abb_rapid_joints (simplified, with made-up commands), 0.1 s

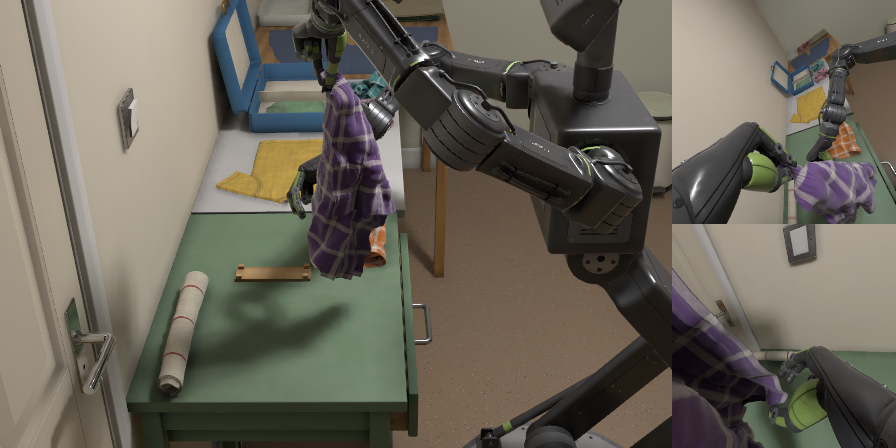R joints 87 45 -92 114 49 -36 107, 511 -5 998, 1 76 -65, 100 -1 1, 40, tips 14 19 125, 24 75 126, 6 74 126, -10 40 66, -22 39 60. L joints 126 27 -85 70 128 -79 -16, 477 43 1282, 3 -8 -100, -34 93 -9, 0, tips 14 -38 125, 25 -48 125, 4 -49 125, -10 -43 55, -22 -42 51. Torso joints 385. Base. Camera 398 1498 1828, 4 -87 -50, -100 -3 -3
T_ROB_R: MoveAbsJ [86.8,44.7,-92.0,113.7,48.6,-36.0,107.3], v10, fine, tool0;
T_ROB_R: g_MoveTo 40.4;
T_ROB_R: Set_thumb [14.4,19.1,124.7];
T_ROB_R: Set_index [24.1,74.7,125.6];
T_ROB_R: Set_middle [5.9,74.3,125.7];
T_ROB_R: Set_ring [-9.9,40.3,65.7];
T_ROB_R: Set_little [-21.5,38.9,59.7];
T_ROB_L: MoveAbsJ [126.0,27.3,-85.1,70.3,128.1,-79.1,-16.4], v10, fine, tool0;
T_ROB_L: g_MoveTo 0.0;
T_ROB_L: Set_thumb [13.7,-38.0,125.4];
T_ROB_L: Set_index [24.9,-47.7,124.9];
T_ROB_L: Set_middle [4.3,-48.8,125.5];
T_ROB_L: Set_ring [-9.7,-43.4,55.5];
T_ROB_L: Set_little [-22.0,-41.9,50.9];
Set_torso [385.0];
Set_base [0.0,0.0,0.0];

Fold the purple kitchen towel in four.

T_ROB_R: MoveAbsJ [86.3,43.1,-91.4,113.3,47.5,-37.1,108.5], v80, fine, tool0;
T_ROB_R: g_MoveTo 40.5;
T_ROB_R: Set_thumb [14.6,19.1,124.7];
T_ROB_R: Set_index [24.8,75.1,125.4];
T_ROB_R: Set_middle [5.6,74.4,125.7];
T_ROB_R: Set_ring [-10.0,40.3,65.5];
T_ROB_R: Set_little [-21.3,38.9,59.7];
T_ROB_L: Set_thumb [17.7,-63.2,115.8];
T_ROB_L: Set_index [20.7,-37.5,120.8];
T_ROB_L: Set_middle [4.8,-38.5,119.7];
T_ROB_L: Set_ring [-9.8,-43.0,55.5];
T_ROB_L: Set_little [-21.4,-41.2,51.2];
Set_base [-0.1,0.2,0.0];
